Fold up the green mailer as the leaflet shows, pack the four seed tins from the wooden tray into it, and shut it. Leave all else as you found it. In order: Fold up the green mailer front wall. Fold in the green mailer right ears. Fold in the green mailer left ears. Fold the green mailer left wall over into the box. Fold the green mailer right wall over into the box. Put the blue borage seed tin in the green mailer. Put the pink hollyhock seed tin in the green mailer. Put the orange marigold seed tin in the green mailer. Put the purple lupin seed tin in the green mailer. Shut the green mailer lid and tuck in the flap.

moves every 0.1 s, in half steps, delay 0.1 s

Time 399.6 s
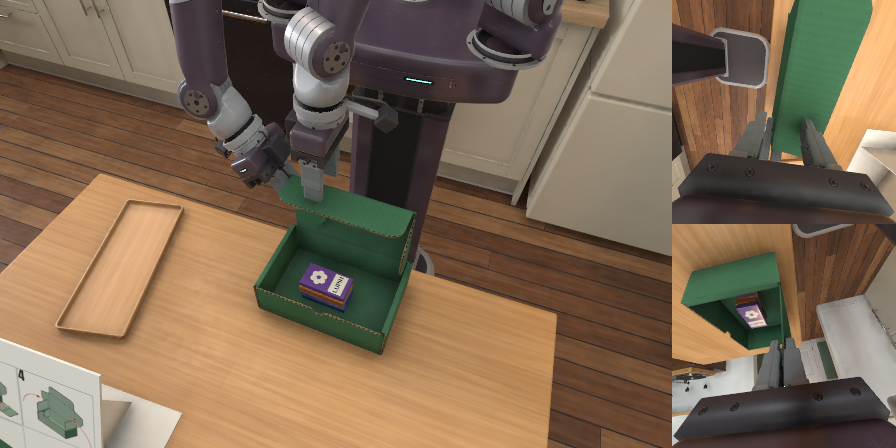C551 R490645377560576476539499592008e464535411 L498629371500600501463501407048e532515395

L499514494
hold
hold
hold
R502498502498500502540
R502498502498500500540
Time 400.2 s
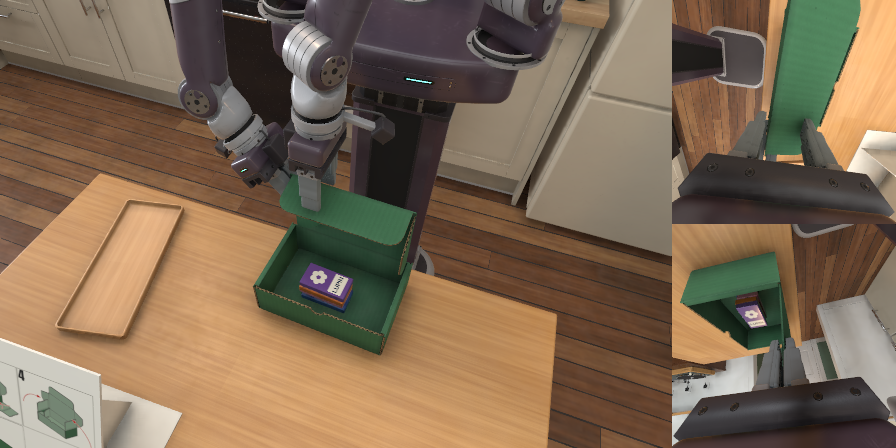C551 R490645377560576476539499592008e464535411 L497632370500600500463500407049e530517393

R502498502498498500540
R500498500500498500540
R502498502500500500540
R502498502500500502511
hold
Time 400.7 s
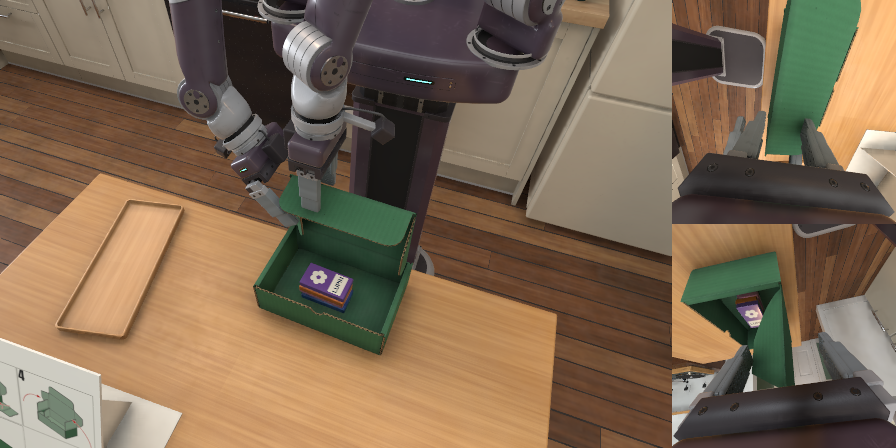C551 R490644377560576476538500592092e464535411 L497632370500600500463500407050e530517393

R502498502500500500500
R498494502
R491486506
R471474517502502500500
R442464533505508497500
